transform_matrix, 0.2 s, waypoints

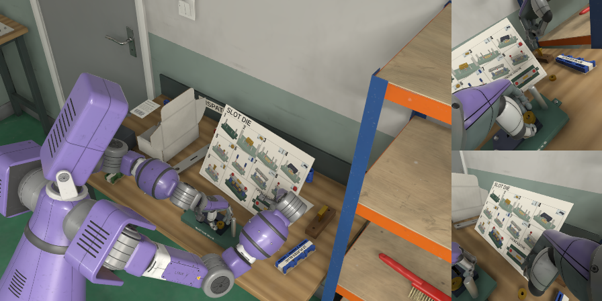R 574 -306 153, -9 39 -92, 97 26 1, 0, tips 21 44 80, 18 47 124, 6 43 74, -10 40 66. L 487 -168 68, 4 -9 -99, -96 26 -6, 30, tips 15 -24 125, 24 -69 126, 6 -69 125, -10 -41 63. Base. Camera -361 -878 1398, 58 47 -67, 63 -78 -1
right matrix: -0.241 0.966 -0.090 0.574 0.884 0.257 0.391 -0.306 0.401 0.015 -0.916 0.153; gripper: 0.000; thumb: 0.021 0.044 0.080; index: 0.018 0.047 0.124; middle: 0.006 0.043 0.074; ring: -0.010 0.040 0.066
left matrix: -0.263 -0.964 0.038 0.487 -0.961 0.259 -0.094 -0.168 0.080 -0.062 -0.995 0.068; gripper: 0.030; thumb: 0.015 -0.024 0.125; index: 0.024 -0.069 0.126; middle: 0.006 -0.069 0.125; ring: -0.010 -0.041 0.063
base: 0.000 0.000 0.000

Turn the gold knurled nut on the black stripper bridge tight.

right index: 0.017 0.048 0.124
left matrix: -0.111 -0.992 0.060 0.486 -0.988 0.104 -0.114 -0.169 0.106 -0.072 -0.992 0.068; thumb: 0.015 -0.025 0.125; ring: -0.010 -0.041 0.065
